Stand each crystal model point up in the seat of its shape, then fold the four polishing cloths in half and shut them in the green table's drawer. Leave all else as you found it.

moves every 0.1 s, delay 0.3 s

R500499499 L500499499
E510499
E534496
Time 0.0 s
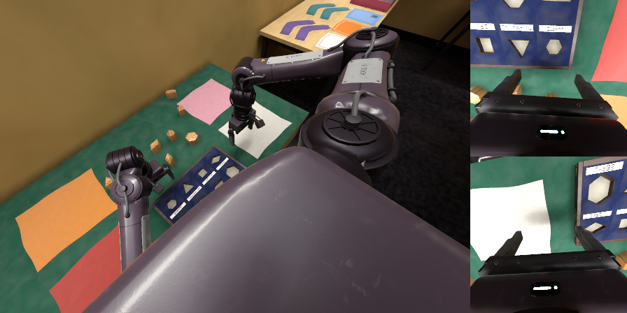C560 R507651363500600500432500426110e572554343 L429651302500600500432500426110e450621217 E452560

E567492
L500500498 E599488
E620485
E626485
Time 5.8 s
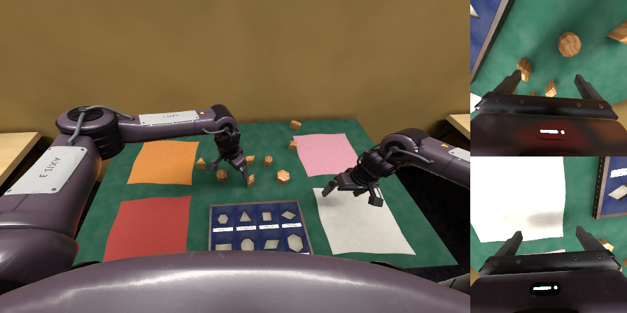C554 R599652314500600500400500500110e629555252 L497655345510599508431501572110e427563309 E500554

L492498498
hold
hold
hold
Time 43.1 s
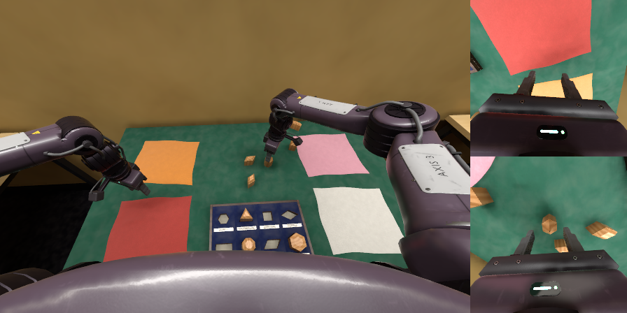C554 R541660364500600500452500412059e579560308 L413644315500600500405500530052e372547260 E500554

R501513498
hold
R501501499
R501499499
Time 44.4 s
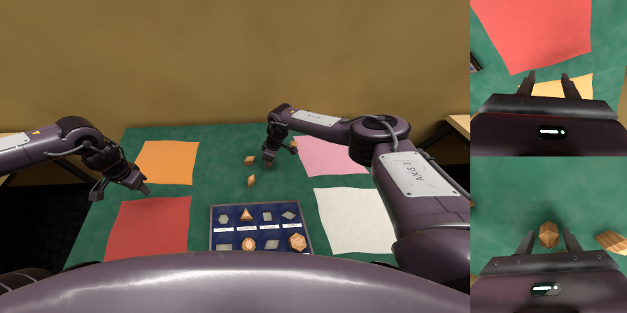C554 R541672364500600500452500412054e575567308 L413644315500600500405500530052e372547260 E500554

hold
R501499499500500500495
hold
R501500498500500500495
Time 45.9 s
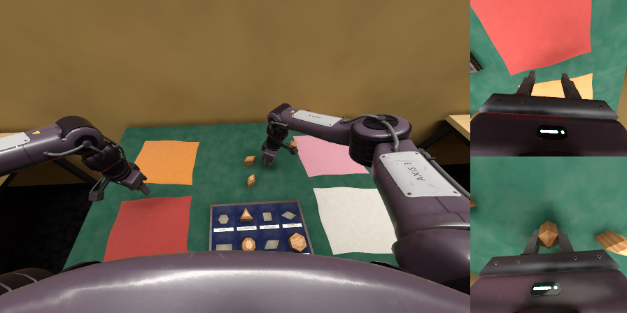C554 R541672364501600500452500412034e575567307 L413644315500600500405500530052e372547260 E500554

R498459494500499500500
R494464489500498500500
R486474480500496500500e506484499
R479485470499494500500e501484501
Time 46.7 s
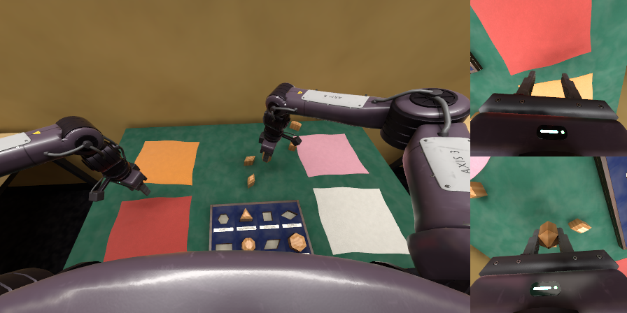C554 R533649354501600501459501409034e583553307 L413645315500600500405500530052e372547260 E500554

R471499460499491501500
R471500460500491500500
R471500460500491500500
R471499460500491500500e477497507
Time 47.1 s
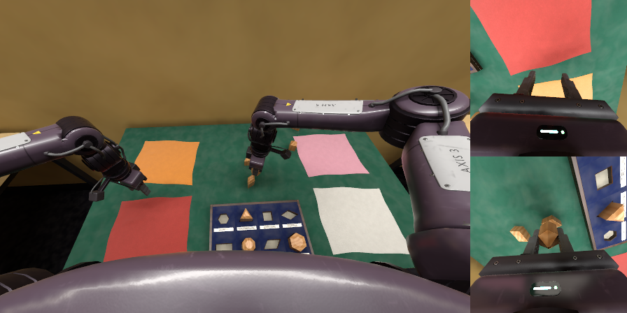C554 R520648337500600500472500404034e582551307 L413644315500600500405500530052e372547260 E500554

R471499460500491500500e473490507
R471500460500491500500e472494507
R471500461499491501500
R473500462499492500500
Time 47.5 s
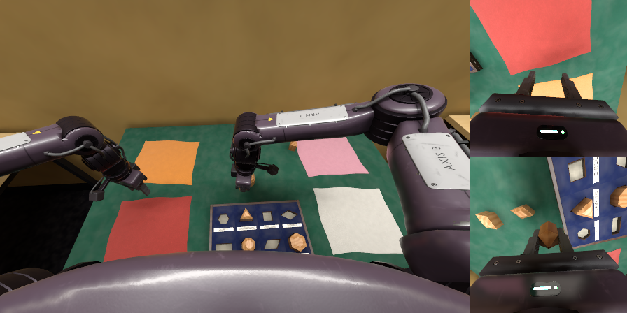C554 R506648319501600501486501401034e575552309 L413644315500600500405500530052e372547260 E500554

R477503466500493500500
R480508472500494501500
R487515482500496501500
R494520491500498500500
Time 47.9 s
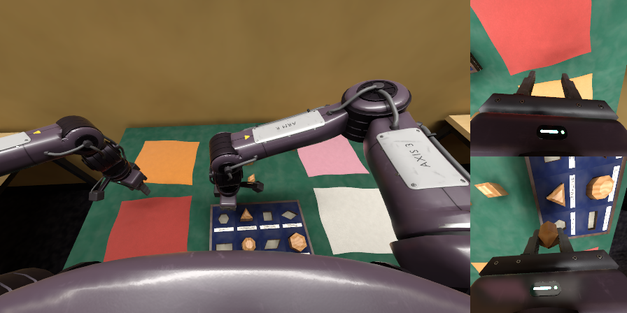C554 R494649303501600500499500400034e562551312 L413644315500600500405500530052e373547260 E500554

R499523496500499500500
R501522499
R502517499e496507499
R501511499
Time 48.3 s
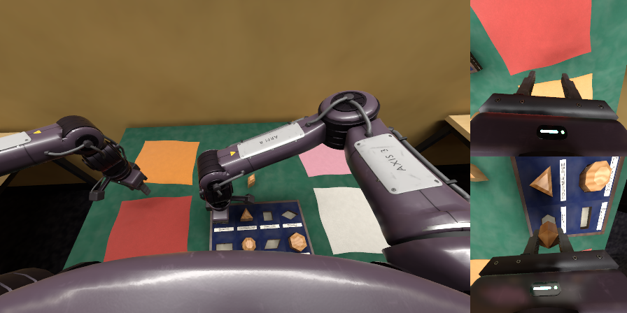C554 R489656296501600500504500400034e554557312 L413644315500600500405500530052e373547261 E500554

R501505499
hold
hold
R501500499
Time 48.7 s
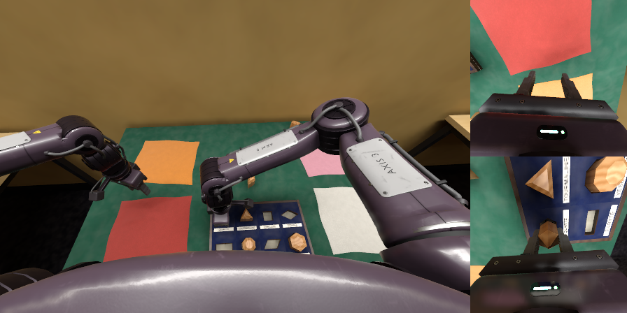C554 R489663296500600500505500400034e553560311 L413644315500600500405500530052e373547260 E500554

R501501499
R502503499
R502504500
R501504500
R501503499
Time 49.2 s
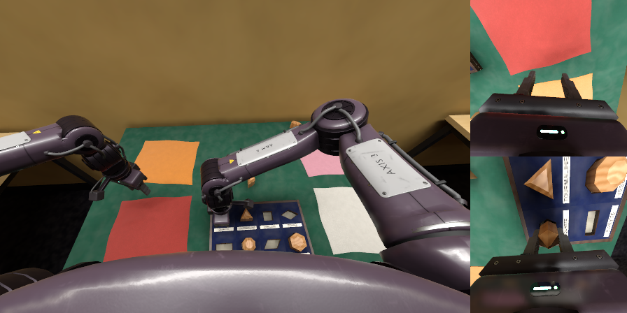C554 R489664296500600500505500400034e553561311 L413644315500600500405500530052e373547260 E500554

R501503499
R501504499
R501504499
R501504499
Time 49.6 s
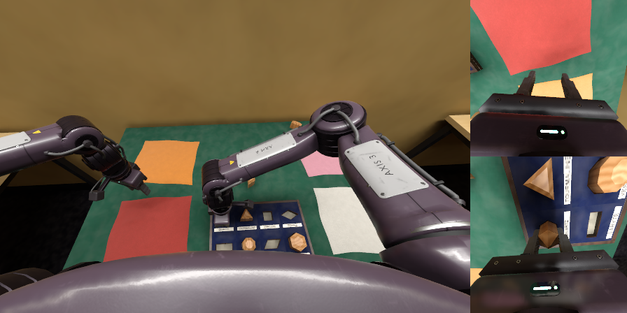C554 R489666296500600500504500400034e553562311 L413644315500600500405500530052e373547260 E500554

R501504499
R501503499
R501502499
R501503499
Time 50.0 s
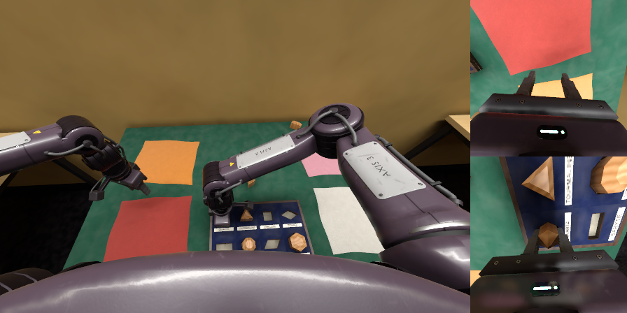C554 R489668296500600500505500400034e552563311 L413644315500600500405500530052e373547260 E500554

R501503499
R501499499
hold
hold
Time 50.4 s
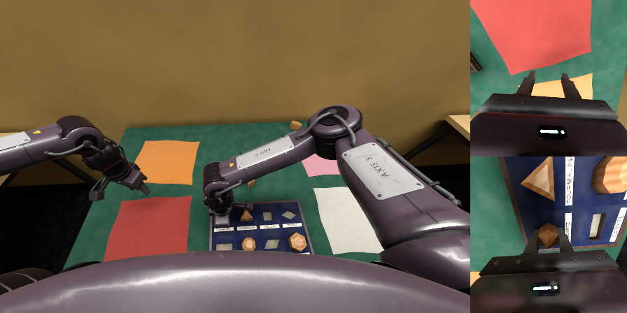C554 R489669296500600500504500400034e552564311 L413644315500600500405500530052e373547261 E500554

hold
hold
hold
R501500499500500500513
hold
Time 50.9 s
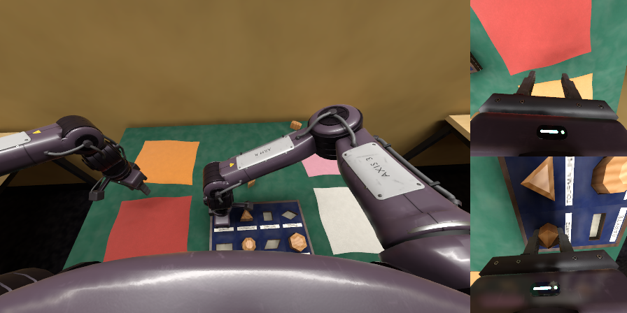C554 R489668296500600500505500400034e552564311 L413644315500600500405500530052e373547260 E500554

hold
hold
hold
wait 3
R501491499
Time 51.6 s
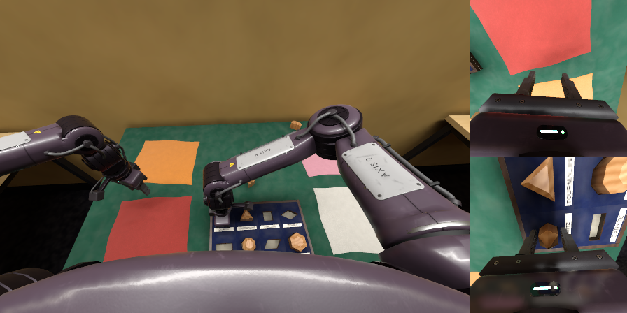C554 R489669296500600500504500400047e552564311 L413644315500600500405500530052e373547260 E500554

R501483499
R501473500
R503466502
R506468510
R509475519500499500500
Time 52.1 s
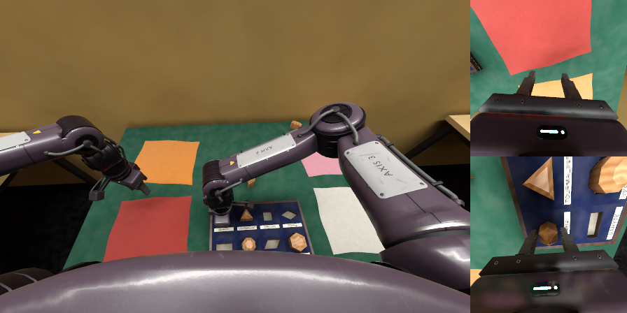C554 R489665296500600500505500400047e553562311 L413644315500600500405500530052e373547260 E500554

R513485529
R516493537500498500503e515488500
R518498541e515489500
R519499542500498500500
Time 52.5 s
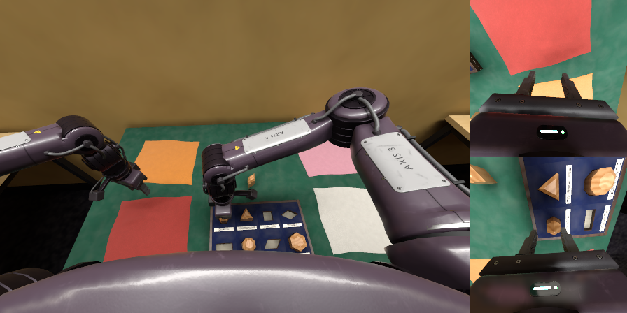C554 R491652301500600500505500400047e558555312 L413644315500600500405500530052e373547261 E500554

R519499542
R518499542501499500500
R518499542501498501500
R519499542
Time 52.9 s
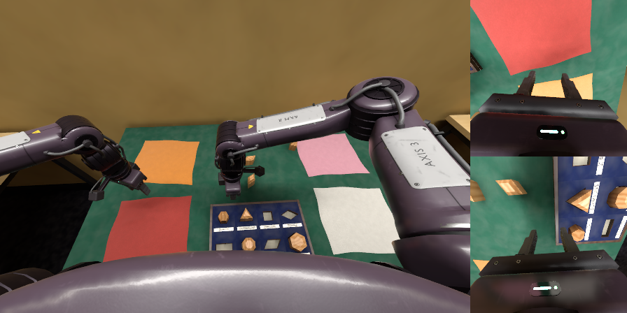C554 R498650319500600500508500400050e565550311 L413644315500600500405500530052e372547260 E500554

R519499542500498500500e497495501
R518499542500498500503
R518500542
R518502540501499500500
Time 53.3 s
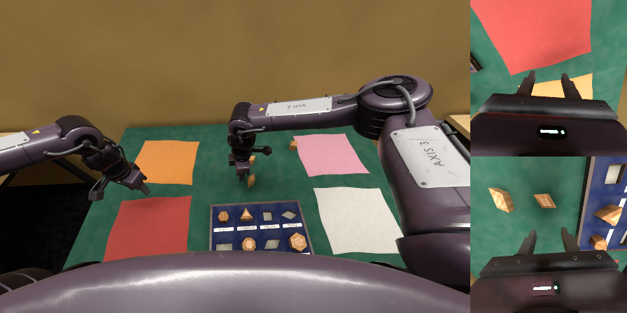C554 R506650338499600500510500401050e568549311 L413644315500600500405500530052e372547260 E500554

R515504534501498500500
R513507528
R509509518
R505509507
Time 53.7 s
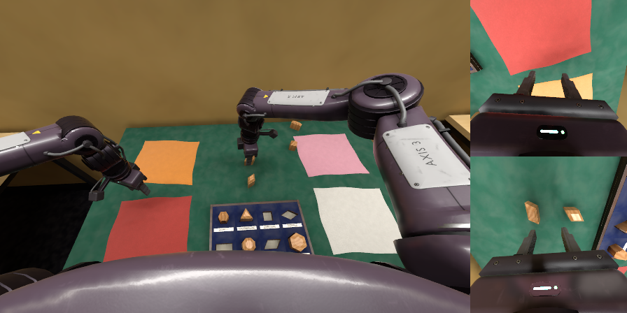C554 R514651357499600500513500401053e565549311 L413644315500600500405500530052e372547260 E500554

R502505501
hold
hold
R501500499500499500500
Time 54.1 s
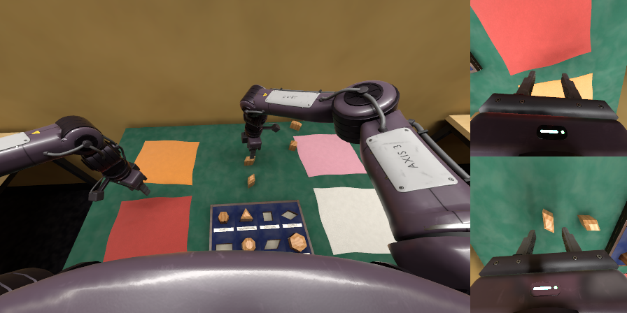C554 R518655366499600500514500401053e560553311 L413644314500600500405500530052e372547260 E500554

hold
R501502498
R502507498
R502514498
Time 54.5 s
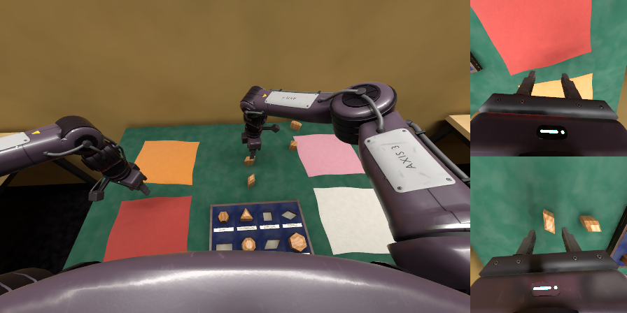C554 R518655366500600500514500401053e559553312 L413644315500600500405500530052e372547260 E500554

R502520498500501500500
R502524498500501500496
R502526499
R501523498
